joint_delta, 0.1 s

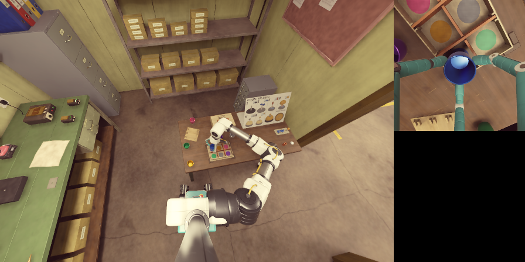R joints 57 46 -67 105 -113 93 109, 455 -155 889, 0 0 -100, -56 83 0, 44, tips 0 -28 199, 25 15 199, -25 14 200. Torso joints 433. Base. Camera 47 -10 1939, 47 -1 -88, -3 -100 0

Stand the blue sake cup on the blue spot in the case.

R488498494492486484496486t500511497i486492496m514491496 B500500500
